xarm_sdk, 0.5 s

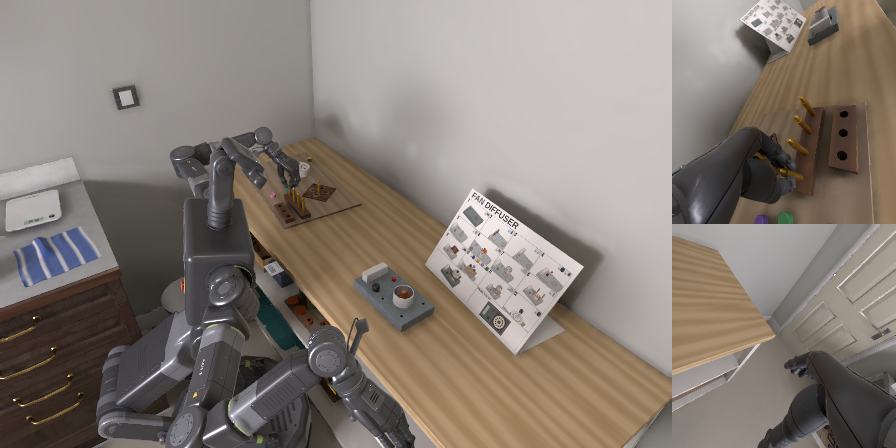R 299 -603 184, 0 0 -100, 70 -72 0, 96, tips 15 -12 123, 21 106 124, 4 106 125, -13 107 122, -28 104 102. L 339 525 75, 1 0 -100, -81 59 0, 6, tips 15 -35 125, 24 -54 127, 6 -57 126, -10 -40 66, -22 -39 60. Base. Camera 90 -1040 1033, 22 78 -59, 96 -28 -1
right.set_servo_cartesian([298.6, -602.7, 183.6, 179.8, -0.1, 44.4])
right.set_gripper_position(850)
right.move_thumb(15.0, -12.0, 123.1)
right.move_index(21.1, 105.7, 124.2)
right.move_middle(4.0, 106.3, 125.3)
right.move_ring(-12.5, 106.7, 121.6)
right.move_little(-28.1, 104.4, 102.2)
left.set_servo_cartesian([338.8, 525.1, 74.7, -179.8, 0.3, -126.1])
left.set_gripper_position(54)
left.move_thumb(14.7, -34.7, 125.2)
left.move_index(24.3, -54.4, 126.8)
left.move_middle(6.2, -57.0, 126.2)
left.move_ring(-9.7, -40.3, 66.0)
left.move_little(-21.7, -39.2, 59.6)
base.move(0.0, 0.0, 0.0)

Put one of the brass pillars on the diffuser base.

right.set_servo_cartesian([298.5, -602.6, 183.6, 179.8, -0.1, 44.4])
right.move_thumb(14.9, -12.0, 123.1)
left.set_servo_cartesian([339.0, 524.9, 81.7, -179.8, 0.3, -126.1])
left.set_gripper_position(0)
left.move_thumb(15.8, -45.5, 121.5)
left.move_index(23.2, -49.0, 124.3)
left.move_middle(6.2, -53.8, 123.9)
left.move_ring(-9.7, -40.3, 63.0)
left.move_little(-20.7, -39.2, 56.6)
